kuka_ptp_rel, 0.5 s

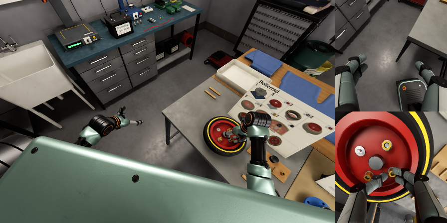R joints 3 12 101 12 -104 92, 433 -296 100, 0 0 -100, 0 -100 0, 12, tips 0 -16 145, 12 11 146, -12 16 146. L joints -32 35 127 21 -53 103, 402 300 151, 60 -11 -79, -18 -98 0, 107, tips 0 63 145, 12 -61 147, -12 -62 147. Torso joints 931. Base. Camera 118 17 797, 50 12 -86, 23 -97 0

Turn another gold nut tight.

R: PTP_REL {A1 -0.47, A2 0.17, A3 0.67, A4 -0.01, A5 -0.20, A6 -59.62}
R: GRIP(15.1)
R: SET_thumb({thumb_x 0.0, thumb_y -0.9, thumb_z 0.0})
R: SET_index({index_x 0.0, index_y 6.3, index_z 0.7})
R: SET_middle({middle_x 0.0, middle_y 0.4, middle_z 1.1})
L: PTP_REL {A1 -0.03, A2 0.05, A3 0.00, A4 0.01, A5 0.04, A6 0.04}
L: GRIP(106.9)
